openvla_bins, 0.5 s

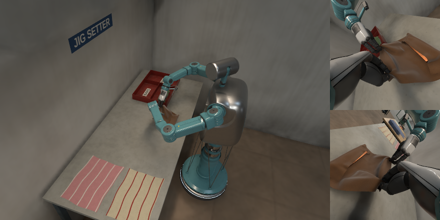R -32 -42 1847, -16 71 68, -40 59 -70, 0, tips 17 47 121, 21 59 125, 4 56 124. L -82 52 1737, -17 73 67, -20 64 -75, 0, tips 15 -44 121, 21 -56 125, 4 -54 123. Base. Camera 1292, 6 -75 -66

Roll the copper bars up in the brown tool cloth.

152 121 112 131 120 137 0 128 128 128 128 128 128 128 128 128 152 121 112 132 120 138 0 129 127 128 128 129 128 128 129 128 128 128 128
